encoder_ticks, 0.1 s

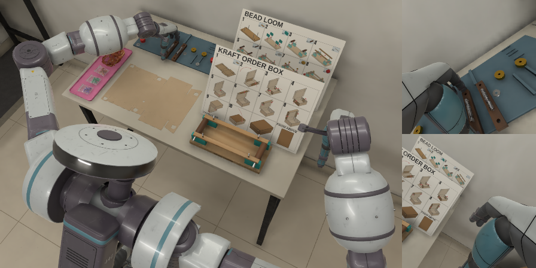R joints 120 90 -41 120 -87 94 -150, 545 -478 1127, 0 1 -100, 100 0 0, 119, tips 21 -14 152, 30 130 154, 6 130 155. L joints 136 52 -104 89 69 -53 45, 921 320 827, 3 0 -100, -100 2 -3, 74, tips 21 7 154, 21 -120 155, 8 -54 85. Torso joints 253. Base. Camera -93 -442 2068, 45 28 -85, 47 -88 -5
3414,3076,1579,3415,1055,3113,344,119,21,-14,152,30,130,154,6,130,155,3594,2644,865,3059,2833,1448,2557,74,21,7,154,21,-120,155,8,-54,85,253,0,0,2048

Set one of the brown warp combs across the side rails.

3415,3077,1579,3415,1056,3113,344,119,21,-14,152,30,130,154,6,130,155,3612,2649,870,3074,2842,1428,2557,59,22,-8,156,22,-105,157,8,-54,82,253,0,0,2048
